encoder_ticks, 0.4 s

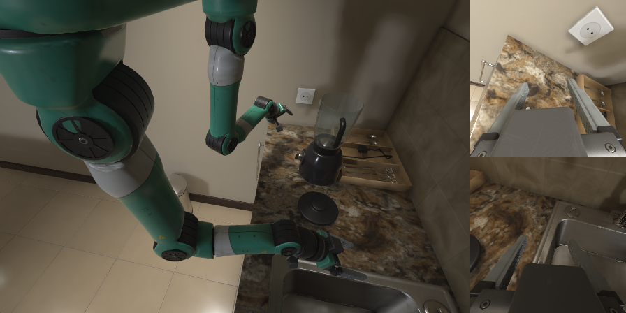R joints -24 0 92 -1 -35 1, 431 -9 315, 76 33 -55, 40 -92 0, 72. L joints 73 -16 118 0 -50 54, 109 557 342, 23 75 -62, 71 31 64, 67. Torso joints 517. Base. Camera 238 -360 922, -28 68 -68, 93 37 -1
1773,2048,3090,2034,1647,2062,72,2881,1861,3387,2053,1484,2657,67,517,0,0,2048

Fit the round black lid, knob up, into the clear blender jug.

1611,2089,3056,2047,1652,2049,72,2882,1861,3387,2054,1484,2656,67,517,0,0,2048
